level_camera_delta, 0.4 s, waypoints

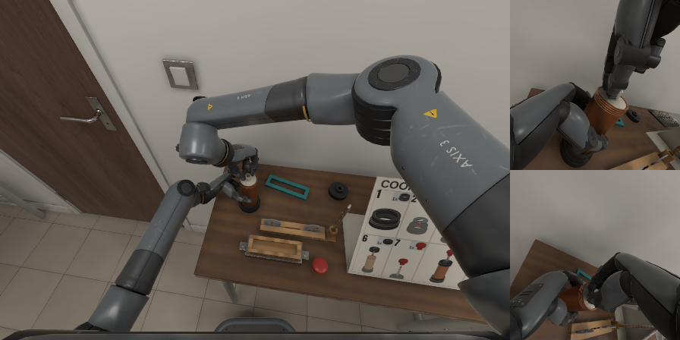R -29 534 393, 20 97 -14, 58 -1 81, 4, tips 17 36 123, 24 53 122, 6 62 125, -14 43 57. L -13 617 392, 89 42 -16, -18 1 -98, 45, tips 17 -11 123, 26 -71 124, 6 -74 124, -14 -43 56. Base. Head 0 53. Camera 698, 0 79 61, 100 0 0

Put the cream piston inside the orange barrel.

R500498500500500500504t499499500i500502500m500503500r500500500 L500500500500500500485t501483498i499508498m500508498r500500500 B500500500
